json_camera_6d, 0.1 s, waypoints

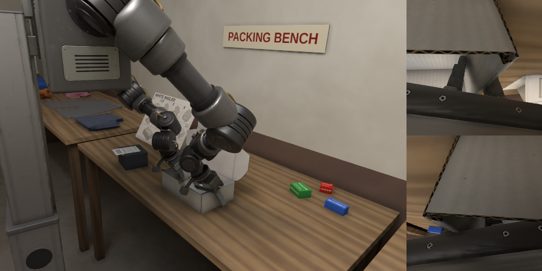R 59 241 1057, 48 78 40, -63 -1 77, 27. L -103 161 1229, 21 67 72, -62 -48 63, 27. Base. Camera 583, 4 -95 -32
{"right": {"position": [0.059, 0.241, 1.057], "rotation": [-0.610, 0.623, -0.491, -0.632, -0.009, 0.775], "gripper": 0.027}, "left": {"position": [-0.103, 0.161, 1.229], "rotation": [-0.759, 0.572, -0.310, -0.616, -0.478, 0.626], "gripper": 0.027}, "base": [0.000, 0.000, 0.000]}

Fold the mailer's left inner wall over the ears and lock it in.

{"right": {"position": [0.063, 0.251, 1.059], "rotation": [-0.610, 0.630, -0.480, -0.627, -0.014, 0.779], "gripper": 0.024}, "left": {"position": [-0.103, 0.166, 1.236], "rotation": [-0.762, 0.567, -0.312, -0.618, -0.492, 0.613], "gripper": 0.014}, "base": [0.000, 0.000, 0.000]}
